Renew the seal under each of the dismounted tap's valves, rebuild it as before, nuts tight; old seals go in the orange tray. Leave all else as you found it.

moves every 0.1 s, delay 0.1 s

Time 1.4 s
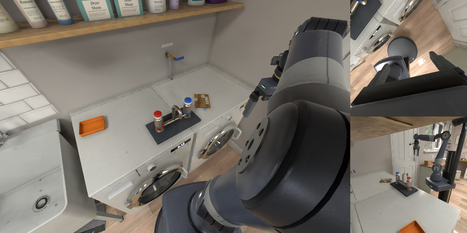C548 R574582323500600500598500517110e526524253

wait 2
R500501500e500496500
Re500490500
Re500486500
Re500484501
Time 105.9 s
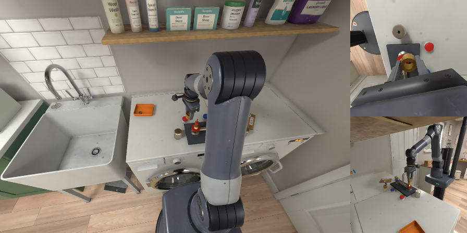C548 R519643373500600500470500595037e527535304

R482526507500550500500
R483527507501550500500
R484528506501551500500
R485529505500550500500
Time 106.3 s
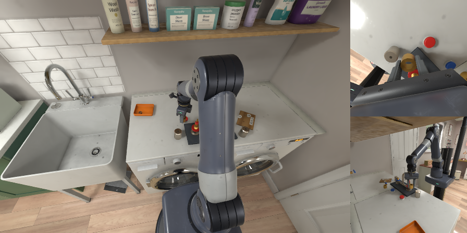C548 R511655376500600500544500590037e522540313

R485530505500549501500
R486531506501549501500
R488530505501541500500
R493526502500525500500
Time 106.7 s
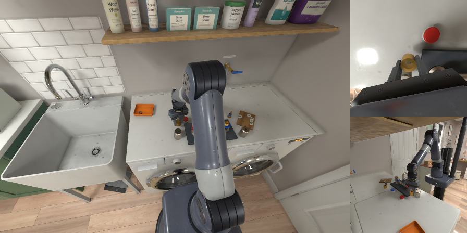C548 R504668379500600500593500537037e517548322

R497518500500512500500
R500511500
R501505499
R501501499
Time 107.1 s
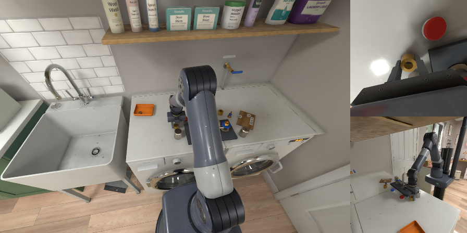C548 R502677380500600500599500513037e515554327

hold
hold
R501500499500500500511
hold
hold
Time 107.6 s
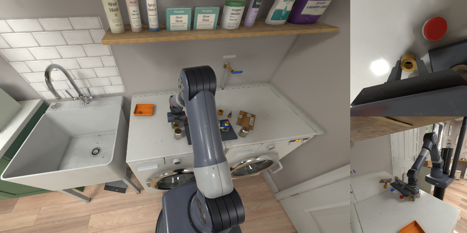C548 R502678380500600500599500513042e515554327

hold
R500494499
R501483499
R505471497
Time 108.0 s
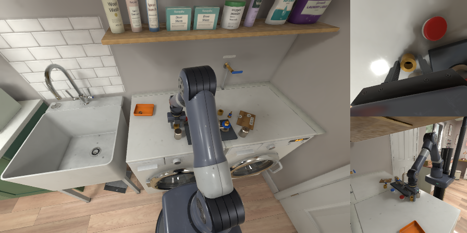C548 R502677380500600500599500513048e515553326

R512462495
R518458492
R524457489
R528458488500500500487
